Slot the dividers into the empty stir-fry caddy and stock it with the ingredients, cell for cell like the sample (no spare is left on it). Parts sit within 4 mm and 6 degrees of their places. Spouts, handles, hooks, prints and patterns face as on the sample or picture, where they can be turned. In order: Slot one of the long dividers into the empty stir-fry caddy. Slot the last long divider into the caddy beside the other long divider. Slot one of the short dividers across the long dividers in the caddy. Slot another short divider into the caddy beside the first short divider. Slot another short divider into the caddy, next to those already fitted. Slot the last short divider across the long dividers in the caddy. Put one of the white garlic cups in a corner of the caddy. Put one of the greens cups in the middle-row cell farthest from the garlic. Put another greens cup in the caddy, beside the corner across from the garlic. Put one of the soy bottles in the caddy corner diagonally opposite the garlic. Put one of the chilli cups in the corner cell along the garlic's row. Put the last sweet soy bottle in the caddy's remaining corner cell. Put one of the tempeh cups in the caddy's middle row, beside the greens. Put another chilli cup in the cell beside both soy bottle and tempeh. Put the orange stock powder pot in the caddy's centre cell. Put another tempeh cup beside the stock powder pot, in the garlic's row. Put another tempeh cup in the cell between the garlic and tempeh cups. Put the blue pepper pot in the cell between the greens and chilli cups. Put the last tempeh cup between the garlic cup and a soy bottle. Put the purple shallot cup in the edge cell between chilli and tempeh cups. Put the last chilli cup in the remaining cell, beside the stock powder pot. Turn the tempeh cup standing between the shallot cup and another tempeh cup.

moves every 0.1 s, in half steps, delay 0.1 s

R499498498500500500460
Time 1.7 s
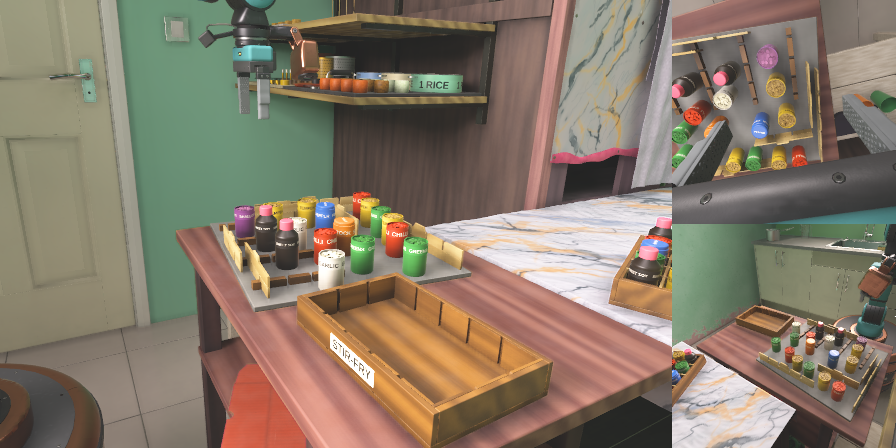C517 R459524497500600500454500589110

R509498495499504498460
R528500488499512496460
R555502476499522492460
R585504463498534488463
R607504453497542486500
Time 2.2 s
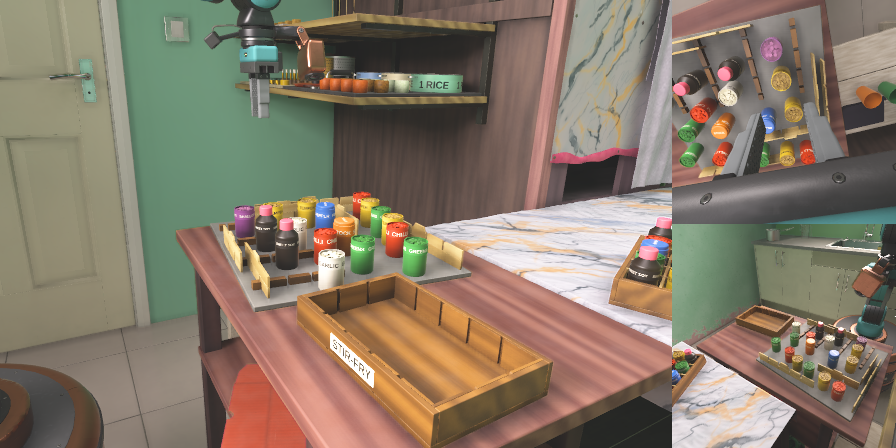C517 R464525496502600499461502592028

R618504449496546484500
R622504448496548484500
R621504446496548482500
R621504446496548482500
R621506446496548482500
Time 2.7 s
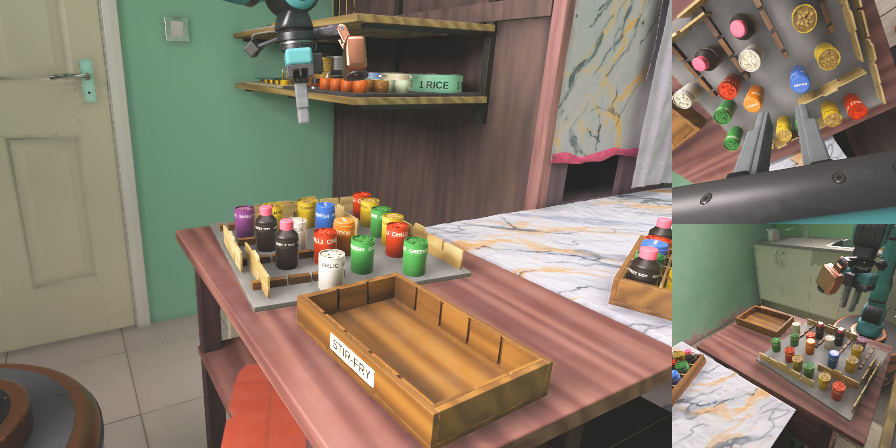C517 R487526485511599495492506599024

R621506446498548482500
R621506446498548482500
R621504446496548482500
R621504446496550482500
R621504446496550482500
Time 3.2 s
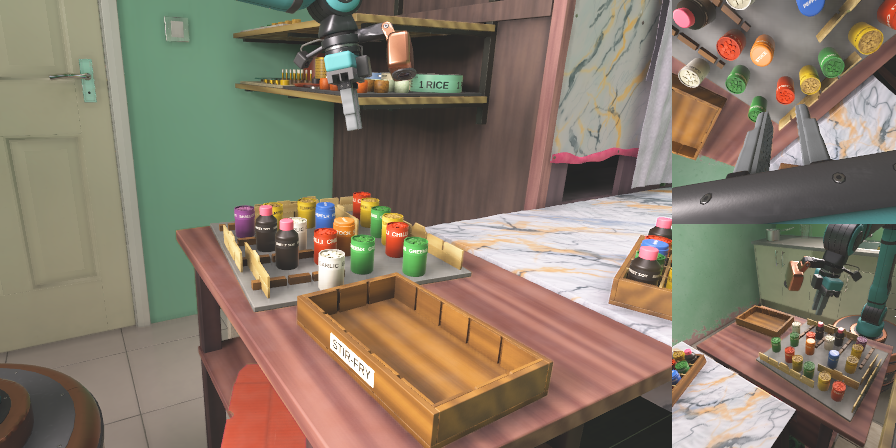C517 R511527474520597488526507596024

R620504444496548482500
R619504447496548482500
R619504447496548482500
R619504447496548482500
R618504445496548482500
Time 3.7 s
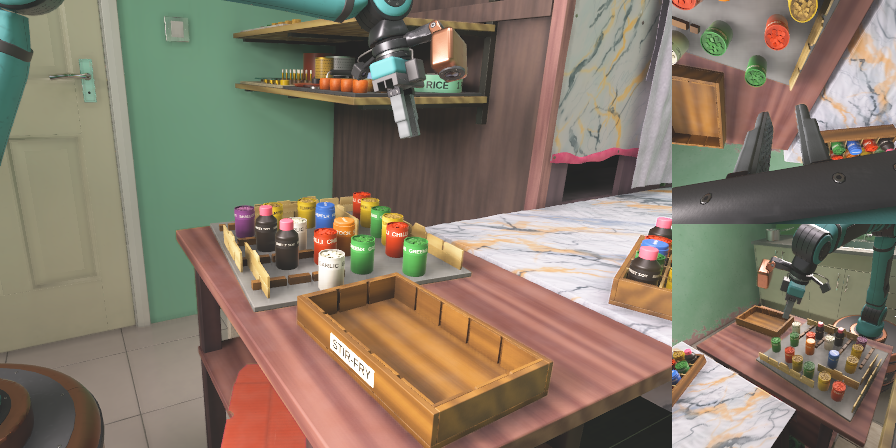C517 R536529463524594478557505582024

R604504452496542484500
R584502461496536489500
R556500473497524491500
hold
hold
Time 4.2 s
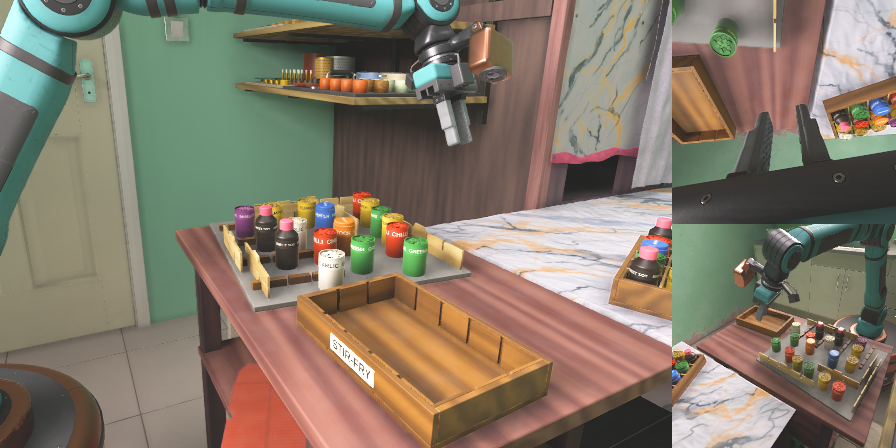C517 R554530455525592469577501564024

hold
R498496501500500500500
R498498501
R497500503
R490514514
R481532530505502502500
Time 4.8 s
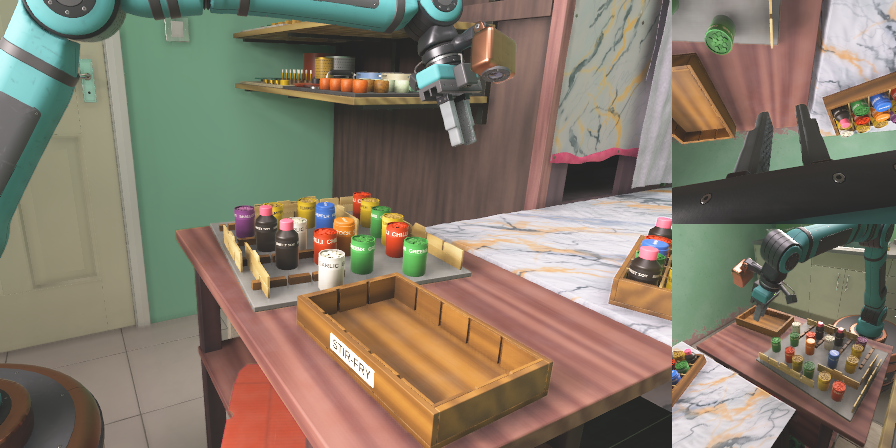C517 R555530454526591468577500563024

R468560554521510516500
R457584571538518529500
R454604580551524537500
R452612581553526536500
R457618575541526526500
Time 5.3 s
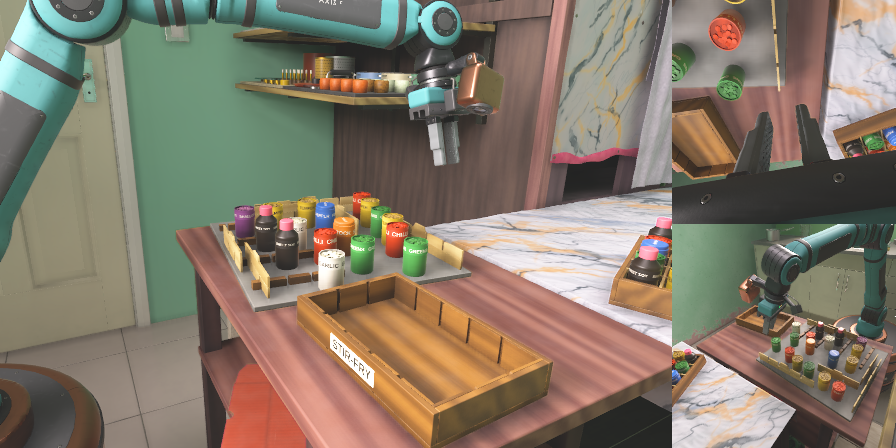C517 R550542464513597482582500557024

R463618564525524517500
R474604545513520508500
R482582528
R490548512503508501500
R493522505
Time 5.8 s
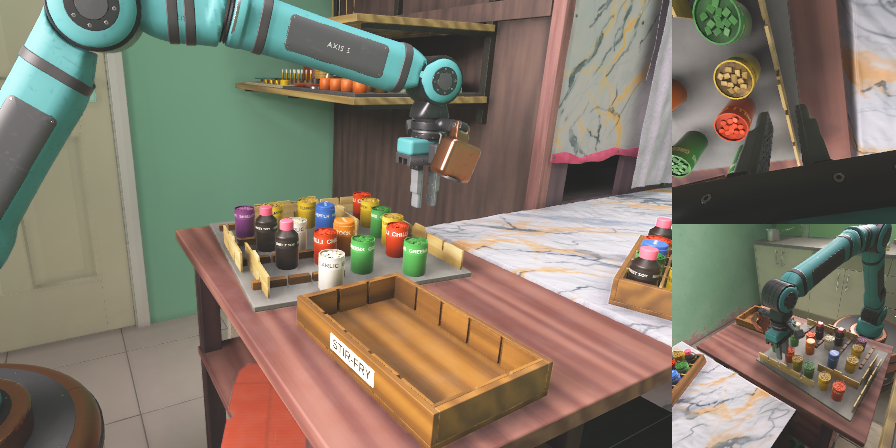C517 R543565476500600500590500544024

hold
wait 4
R498496501
R498494501
hold
hold
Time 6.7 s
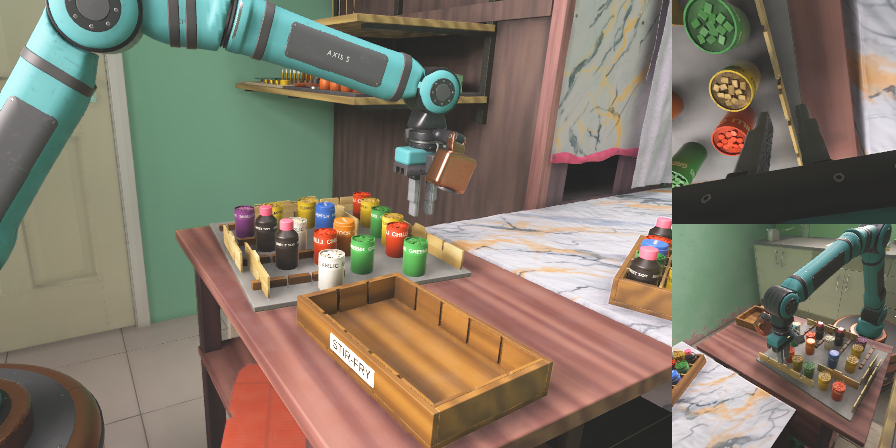C517 R543568477500600500591500542024

hold
R497500499500498500494
R496516499
R496536501
R498552501
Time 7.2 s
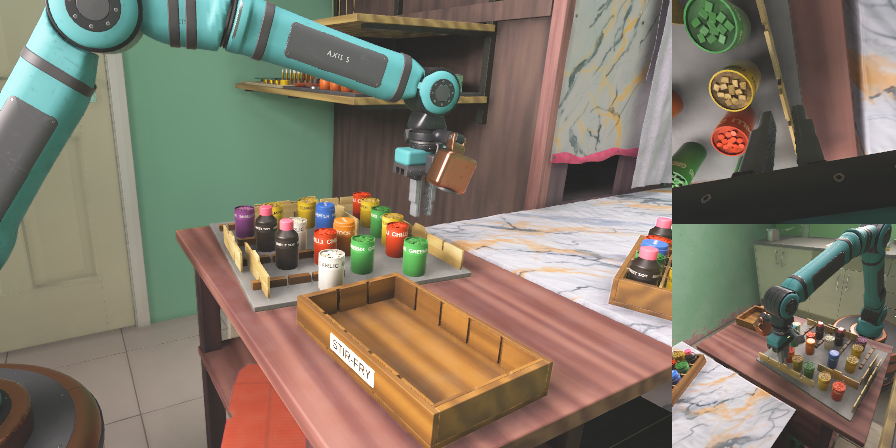C517 R543569477500600500590500543018

R498554501
R498548501
R498534501499500498500
R498522501
hold
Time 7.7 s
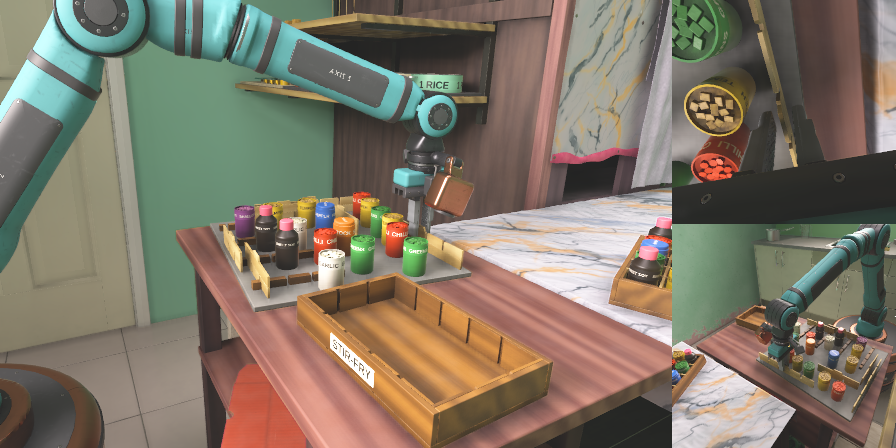C517 R543579477500600500590500543018

R497504499
hold
R498498501500500500482
hold
hold
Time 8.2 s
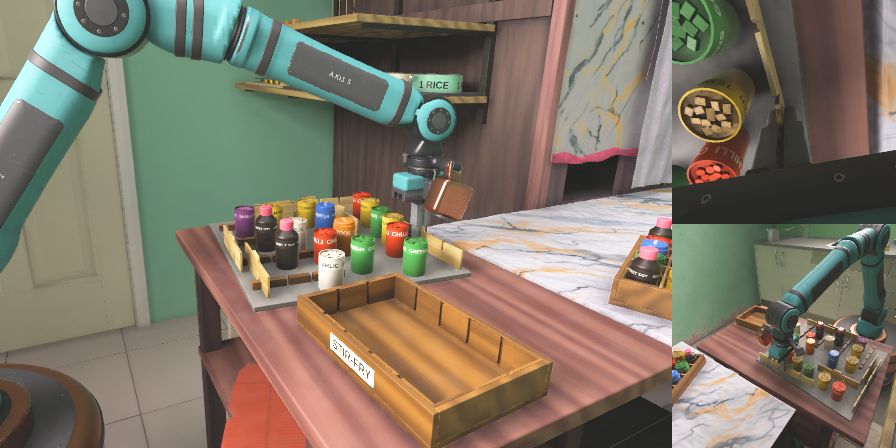C517 R543580477500600500590500543003

hold
R498494501
R498478501
R497458499
R497424492
R494400479
R492400448500498500500
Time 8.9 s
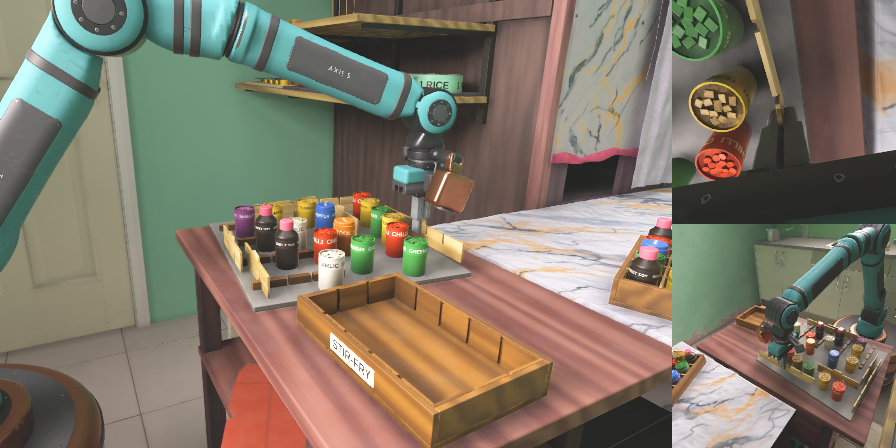C517 R543575477500600500590500543003

R486420414
R484452383500496500500
R482476366
R480490361500496500500
R480494361
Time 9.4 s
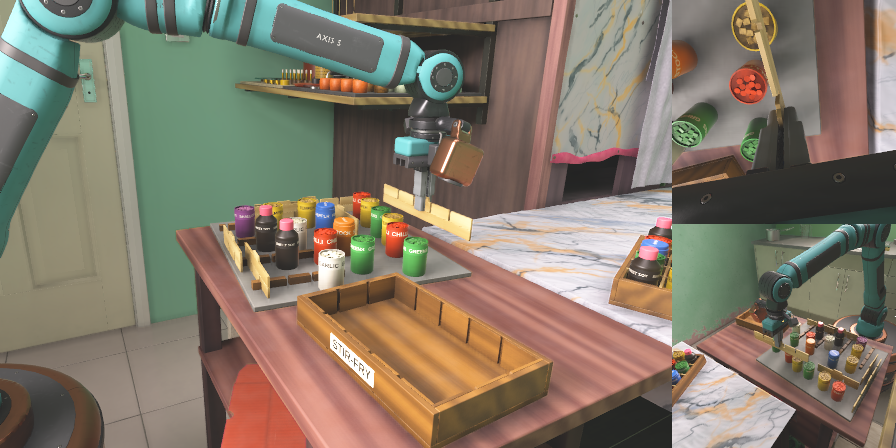C517 R540561460500600500589500545003

R479496359498496501500
R479496359498496501500
R479498359498494501500
R479496359
R477496359499496498500
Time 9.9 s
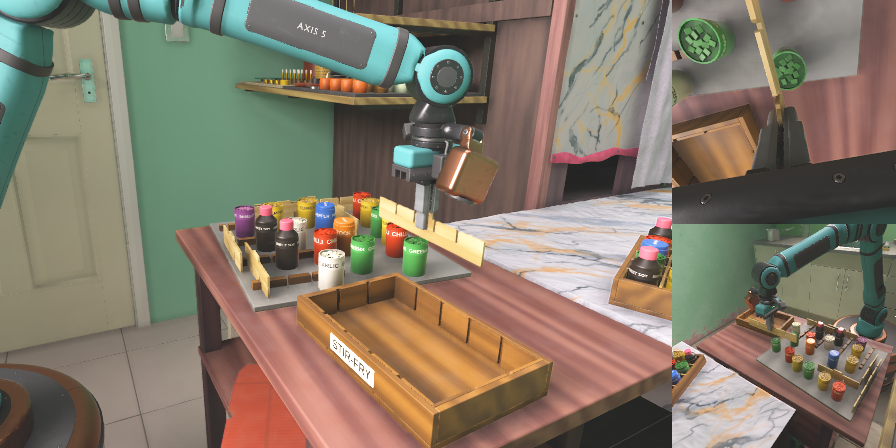C517 R537561432500600501588500547003

R479496359499496498500
R479498359
R479498359498496501500
R479508363498496501500
R480522373498496501500
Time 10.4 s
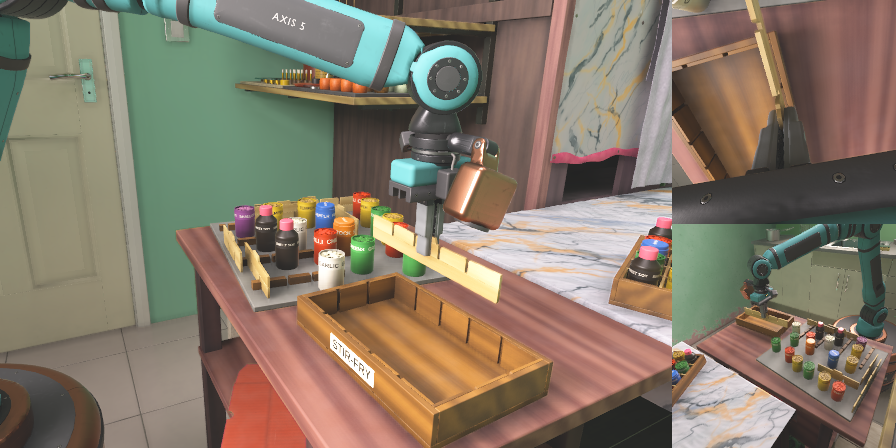C517 R532561403500600501587499550003

R485538405
R490546442
R495536474
hold
hold
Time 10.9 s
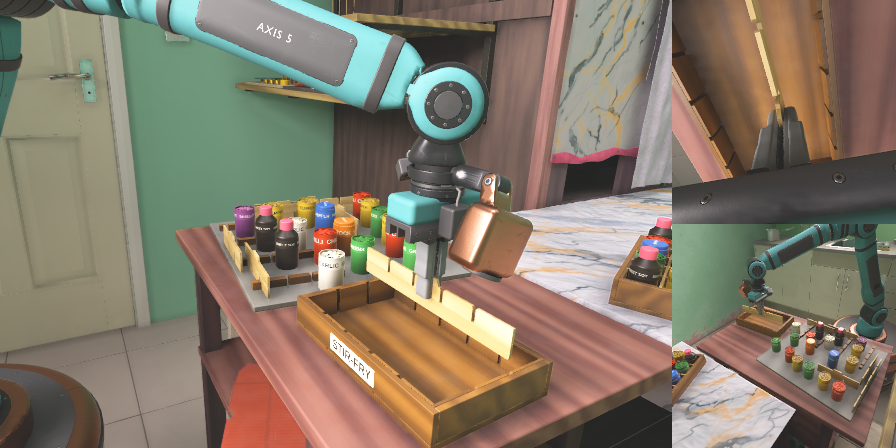C517 R530568385500600500586500551003

hold
hold
R499498503502500499500
R499500504505498502500
R499504504
R499508503505498502500
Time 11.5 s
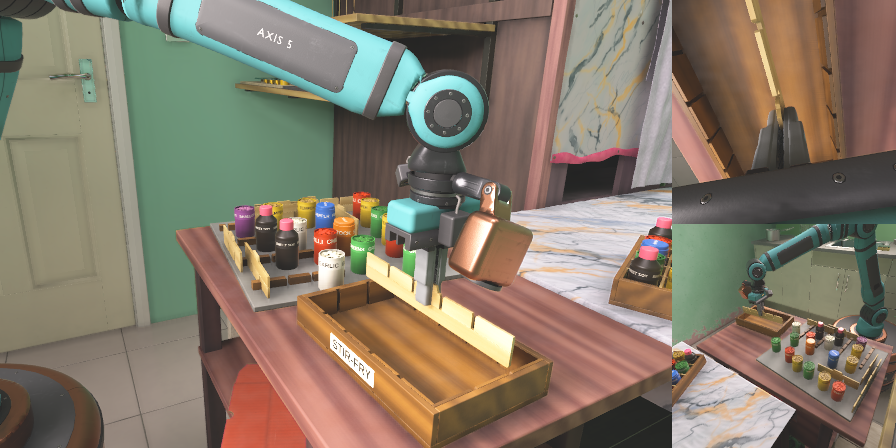C517 R530569385499600501586500552003

R498510501
R499510496
R501508496
R501506496497500499500
R500504500497500497500
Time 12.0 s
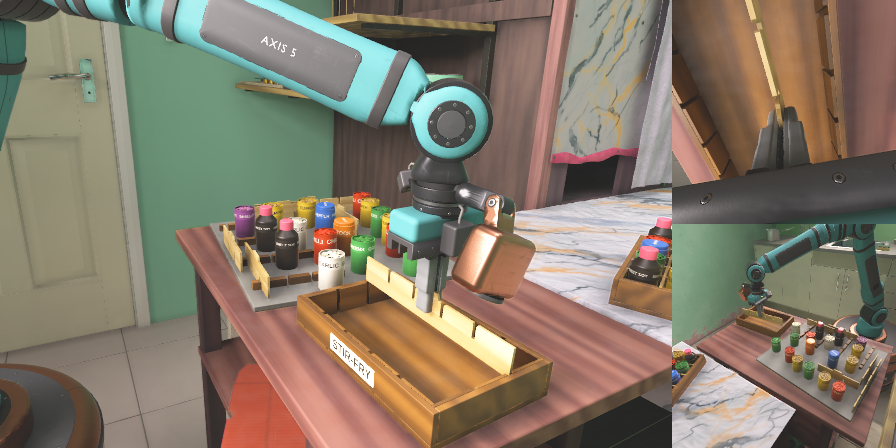C517 R530572385498600503585500552003

hold
R499504503497502497500
R497506503
R497510503496500499500
R496510501
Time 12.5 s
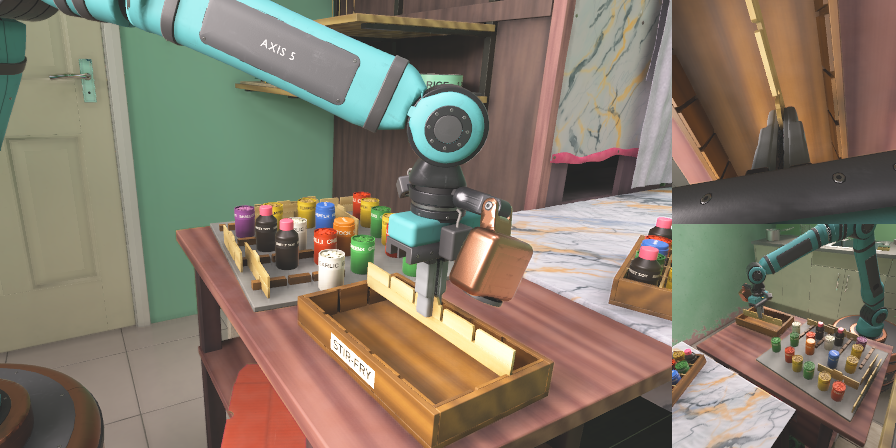C517 R530573385500600501586500551003

R498512501
R498512501
R498512501
R498510501
R498510501
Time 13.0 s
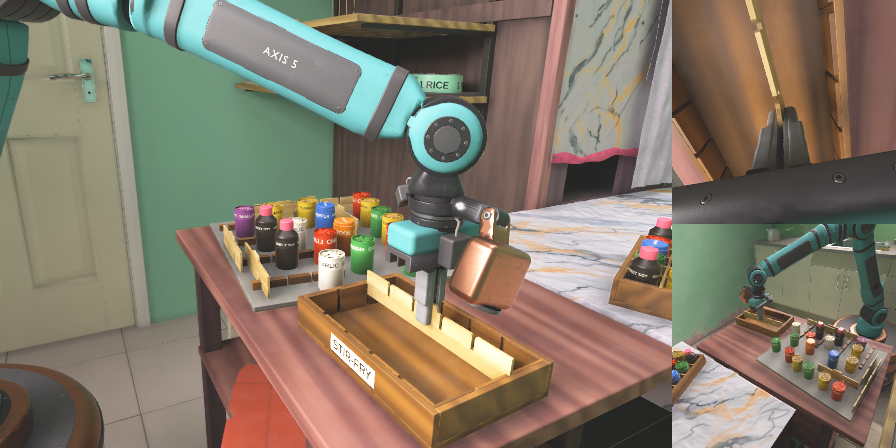C517 R530576385500600500586500552003

R498510501
R496512501
R496512501
R498510501
R498510501
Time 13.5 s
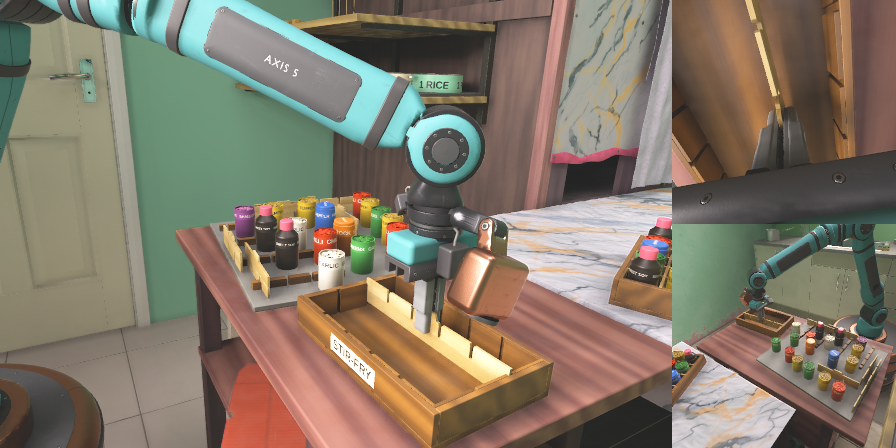C517 R530579385500600500586500552003

R498508501
hold
R498500501
R498500501
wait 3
R498500501502500499513
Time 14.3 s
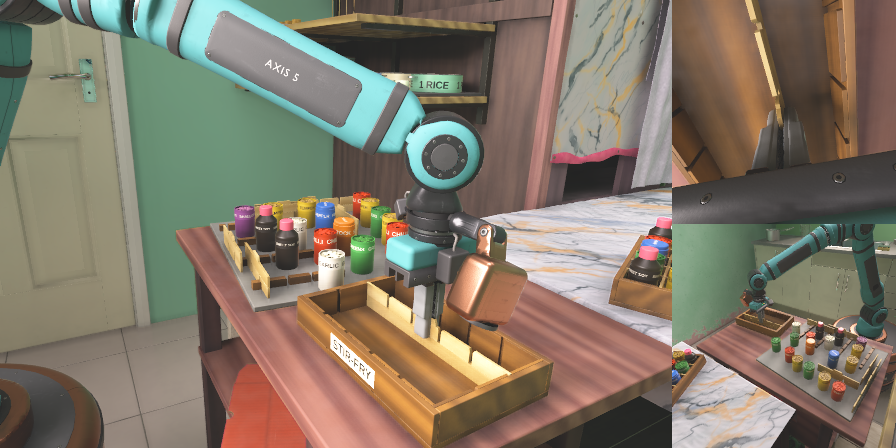C517 R530581385500600500586500552003

hold
hold
hold
R496494501
R498476501
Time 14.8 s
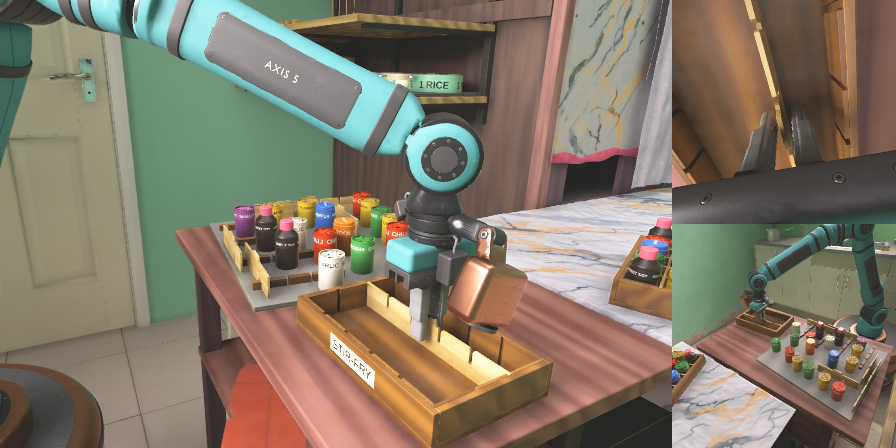C517 R530581385500600500586500552016

R496452501
R496416508
R492390520500498500508
R479400554500492500500
R464428589498484501500
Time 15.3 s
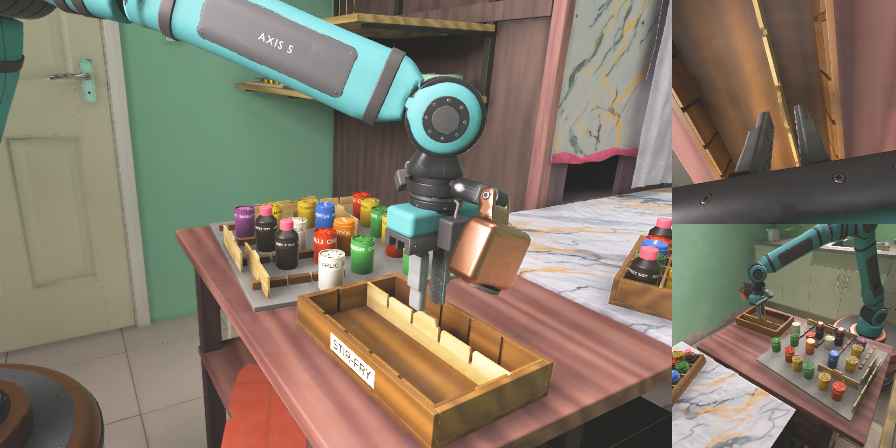C517 R530568387500600501585500552024

R452462621498472501500
R449484635500464500500
R448492640500458500500
R446496640500456500500
R444496641500456500500
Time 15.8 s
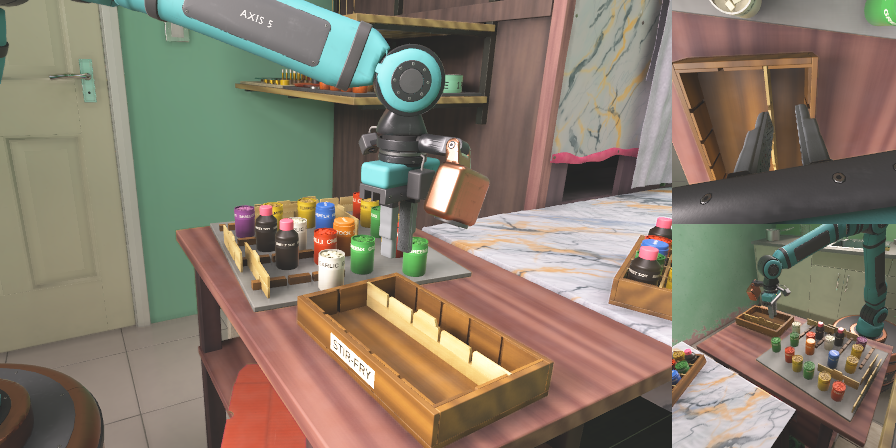C517 R521562411500600499573500569024

R444498641502456499500
R446498640502456499500
R446496640502454499500
R447498642500454500500
R447496642500454500500
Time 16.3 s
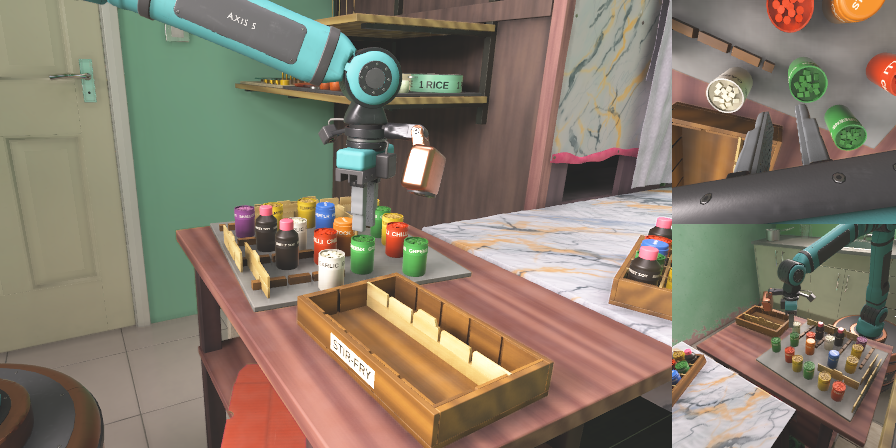C517 R511562439500600499548500588024

R447496642501456502500
R446498640501456502500
R446498640503456501500
R447498642502454499500
R447496642502454499500
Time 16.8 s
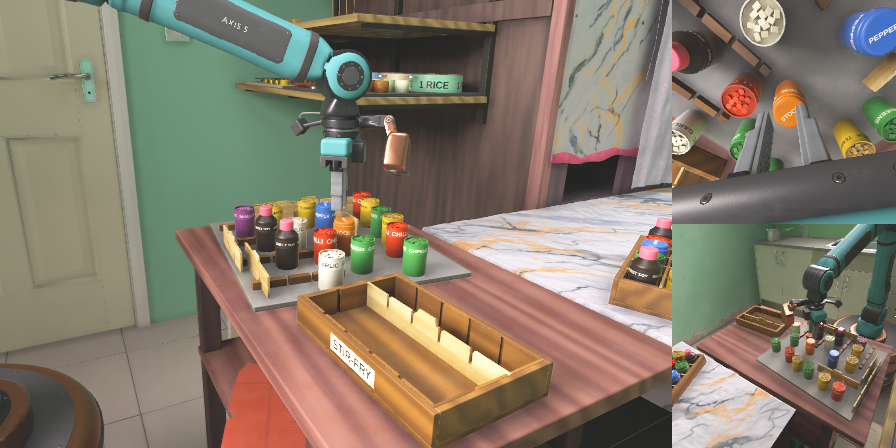C517 R501562468500600499518501598024

R447498642502456499500
R446498640500456500500
R446498640500456500500
R446498640501454502500
R447498642503456501500
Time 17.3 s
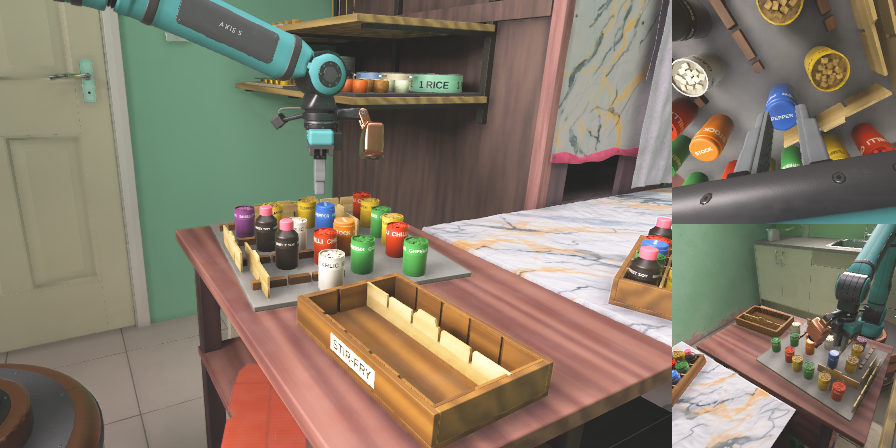C517 R491562496501600499487501599024

R448502640503460501500
R449506637502466499500
R458520608502476499500
R470534577
R484530540
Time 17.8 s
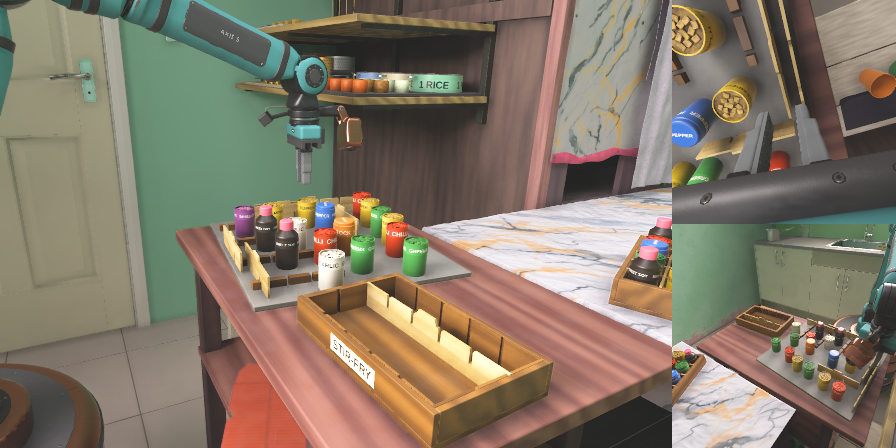C517 R482564522501600499463501593024

R493518517
hold
hold
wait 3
R501498497
R501498496
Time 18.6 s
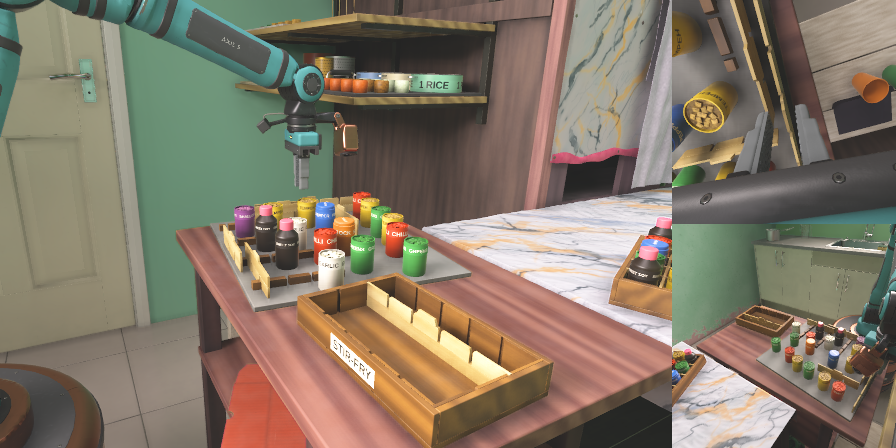C517 R481567526501600500462500593024

hold
hold
hold
R499498498500500500485
hold
hold
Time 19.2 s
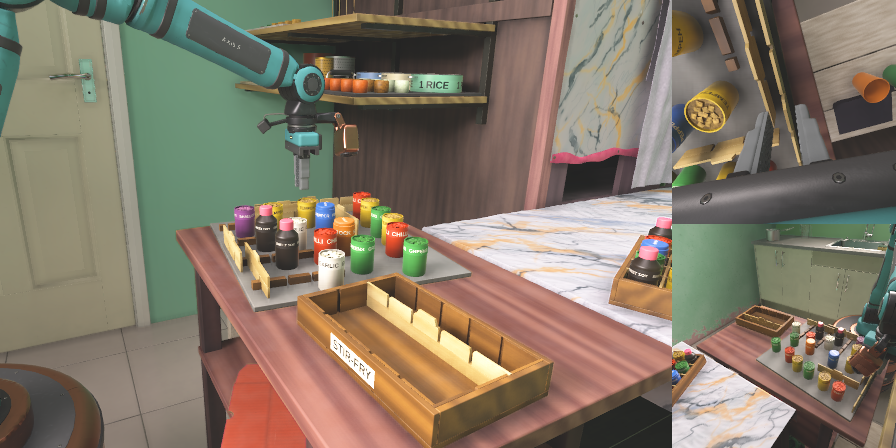C517 R481567526501600500462500593017

hold
R499498498
R499516498
R499536498501500502500
R500554500
R500558500
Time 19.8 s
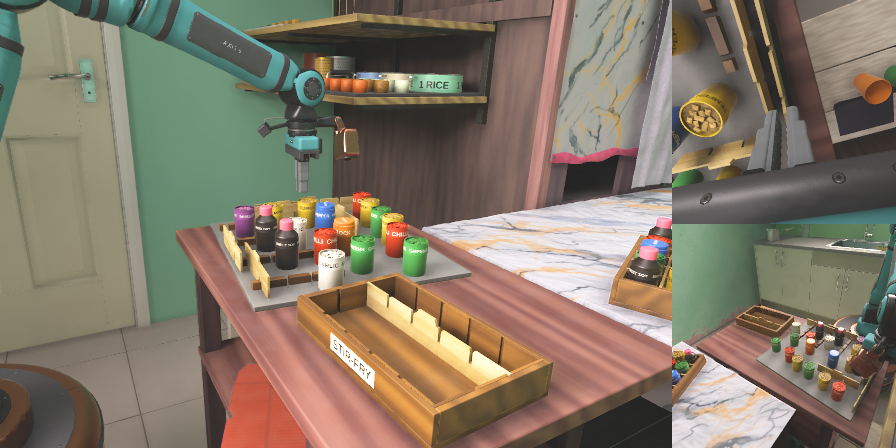C517 R481571526500600500462500593008

R499550498
R499538498
R499524496
R499514498
hold
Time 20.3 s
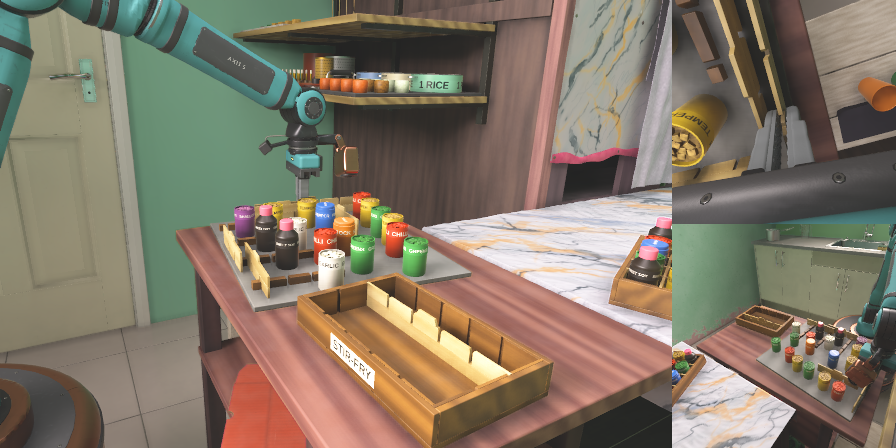C517 R481580526500600500462500593008

hold
R499498498500498500492
hold
hold
hold
hold
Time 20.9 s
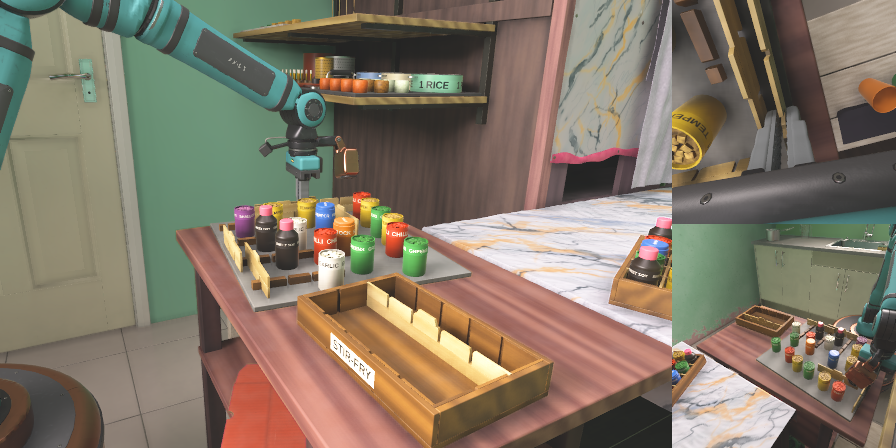C517 R481581526500600500461500592008

hold
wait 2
R500496500
R500480500
R499458498
R499422498
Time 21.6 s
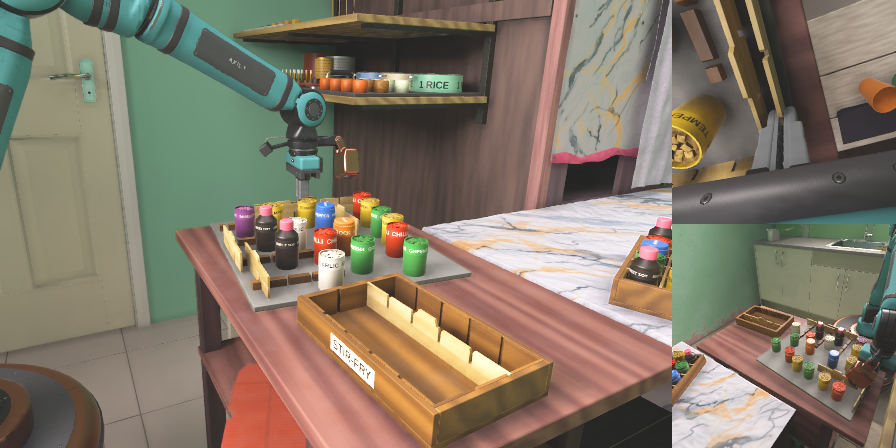C517 R481580526500600500461500592003

R500392494500502500500
R504378471500506500500
R513382442500512500500
R524416406500520500500
R531452379499530498500
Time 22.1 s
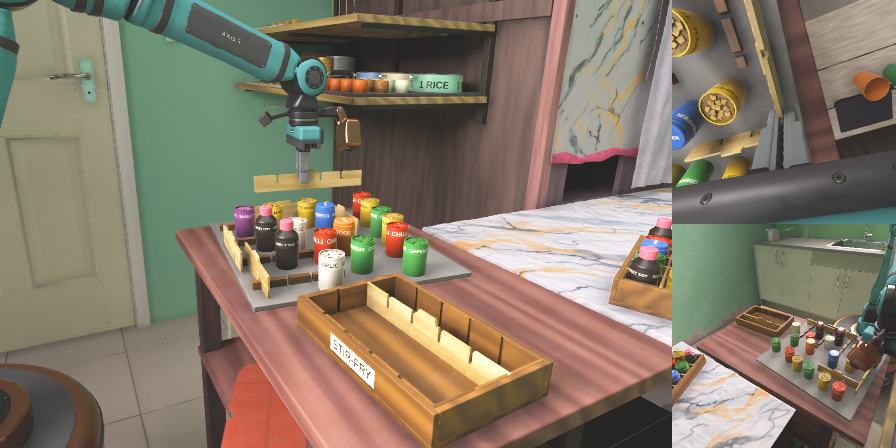C517 R482562523500600500464500593003

R534480363499536498500
R535492356499540498500
R537496353500542500500
R537498353498542501500
R537498353498542501500
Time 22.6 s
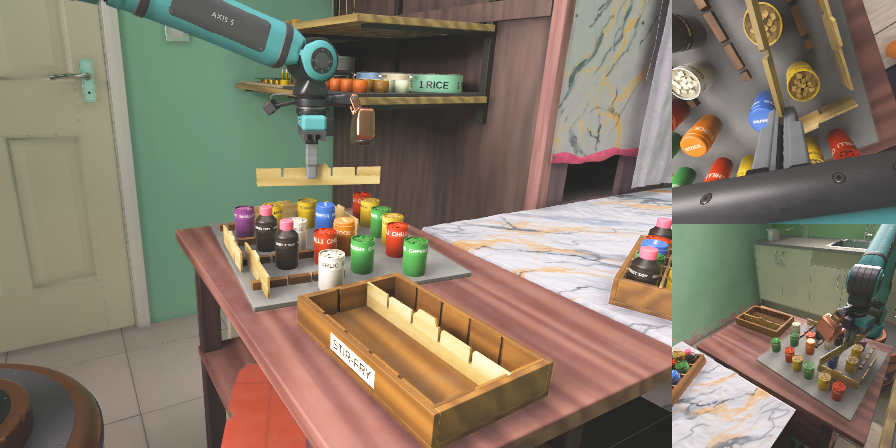C517 R488556497500600500487500599003

R537498353497542499500
R537500353497542499500
R537498355499542498500
R537498355499542498500
R537498355499542498500
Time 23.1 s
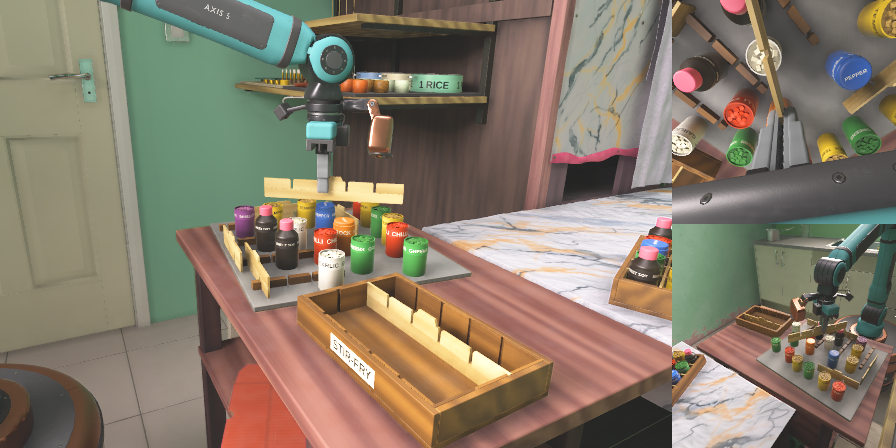C517 R496556467500600500516500599003

R537498353497544499500
R537498353498544501500
R537498353498544501500
R537500355498542501500
R537498355497542499500
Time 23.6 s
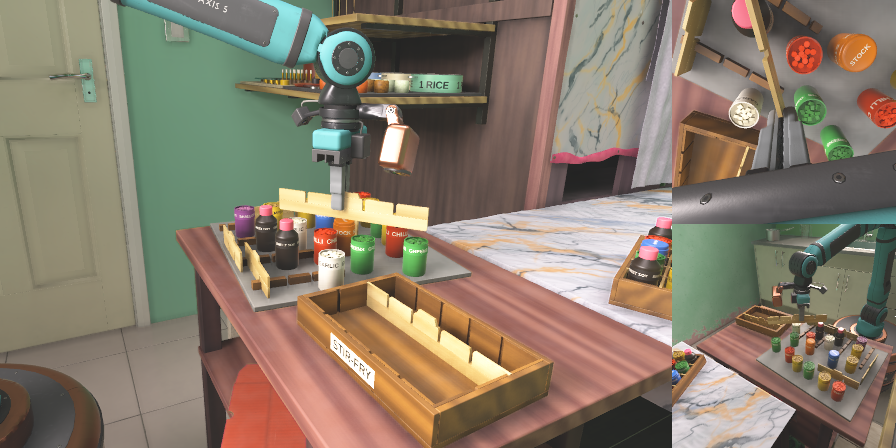C517 R503556438500600500545500589003

R537498355497542499500
R535498354499542498500
R535498354499542498500
R537498355499542498500
R538502357497542499500
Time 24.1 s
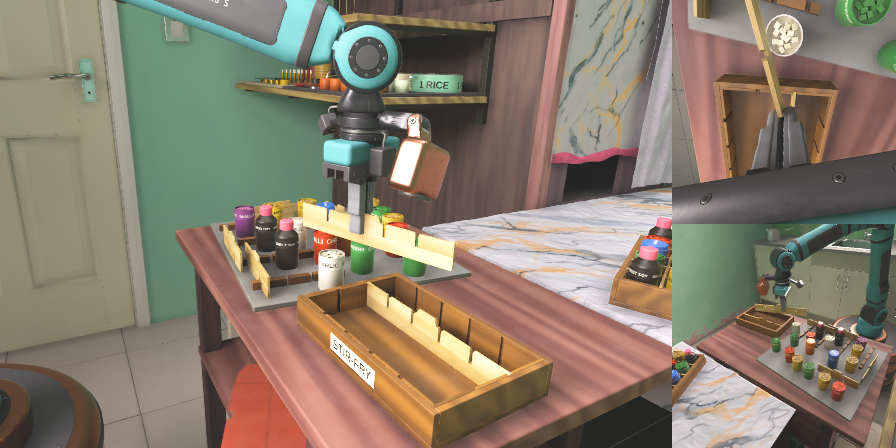C517 R510556409500600500569500573003

R533528372498538501500
R529558390498532501500
R518576426498522501500
R510576456
R502552482
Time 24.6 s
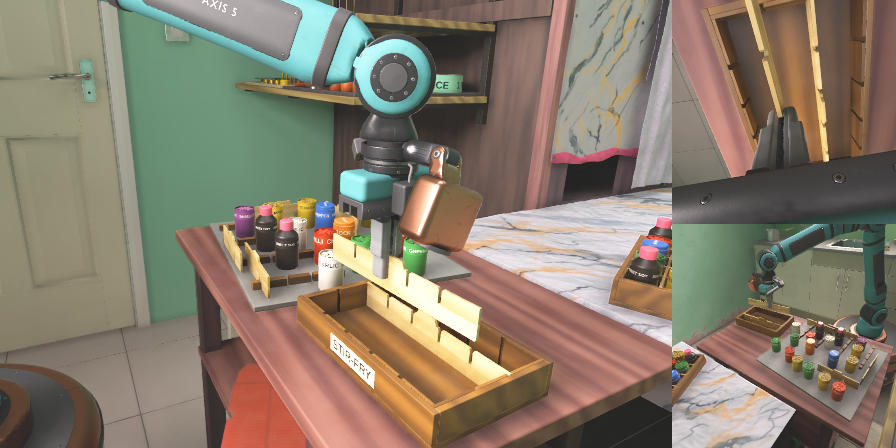C517 R516563384500600500585500553003

R498526494
hold
R498500501
hold
hold
hold
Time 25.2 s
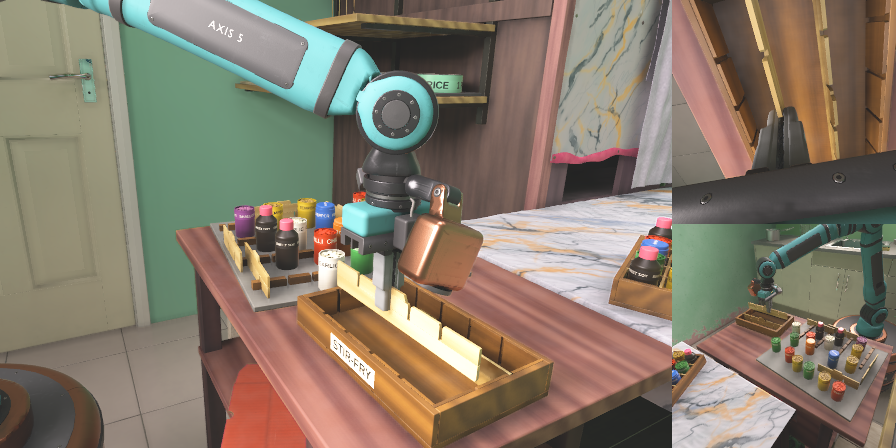C517 R517570382500600499586500552003

hold
R497496503
R495496504
hold
R496496501
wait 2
R500498500499500498500
R499500498497500497500
R501504496496500495500
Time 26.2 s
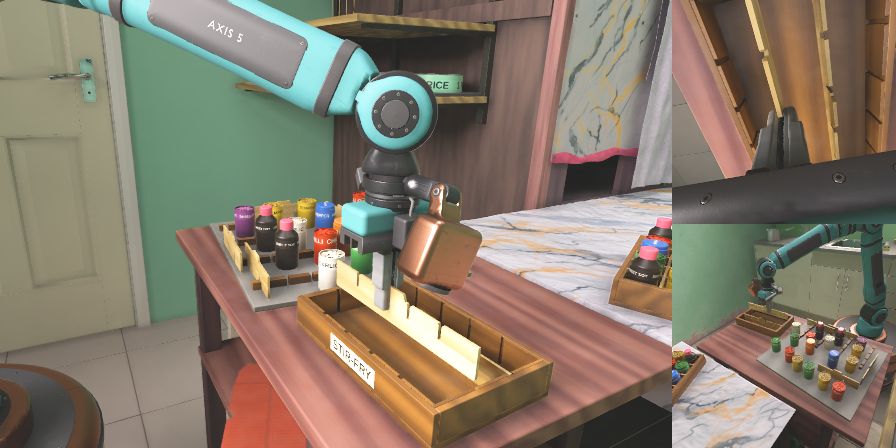C517 R517570382500600499586500552003

R499506496
R497508499
R497508503
R496508506
R496506506501500502500
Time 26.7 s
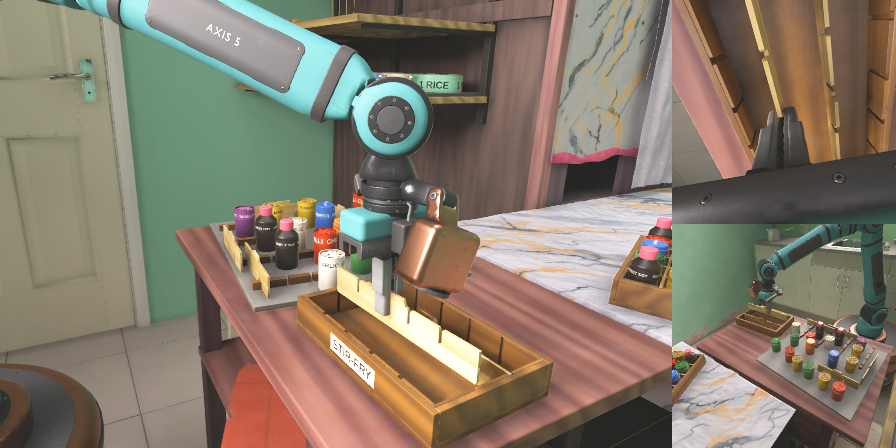C517 R517571382502600498586499552003

R497504503503500501500
R498504501
R497504499503502501500
R497506499503500501500
R497508499503500501500
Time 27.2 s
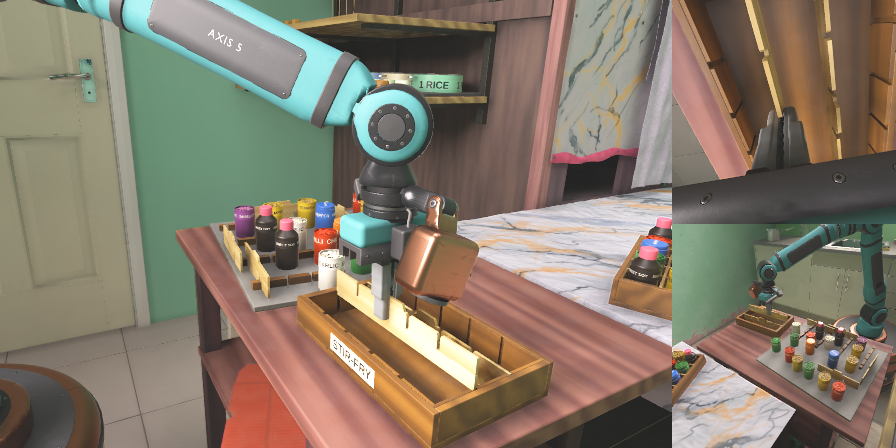C517 R517573382501600499586499552003

R497510499503500501500
R498512501
R498512501
R498512501
R498510501
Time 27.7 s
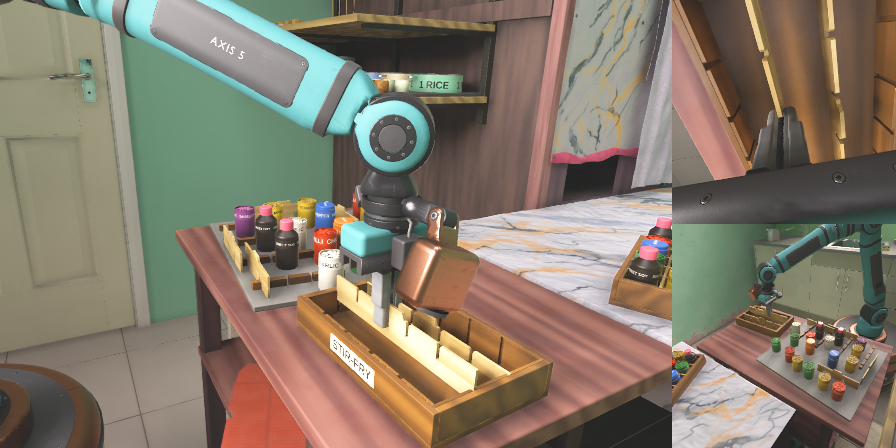C517 R517576382500600500586499552003

R498510501
R498512501
R498512501
R498512501
R498510501
